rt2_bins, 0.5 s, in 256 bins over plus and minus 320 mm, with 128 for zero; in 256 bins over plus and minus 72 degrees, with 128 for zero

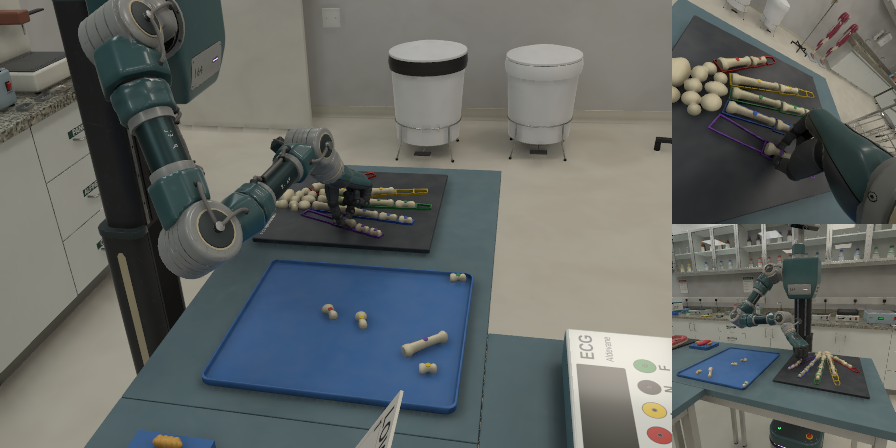R 331 88 33, 0 0 -100, 46 89 0, 4, tips 15 32 124, 16 55 125, 7 45 63, -10 43 56, -22 42 51. Base. Camera 651 -1130 687, -24 85 -47, 97 24 -6

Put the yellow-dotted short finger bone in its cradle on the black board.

0 131 120 137 128 129 123 214 128 125 128 128 132 128 128 127 131 128 127 130 128 127 130 128 128 128
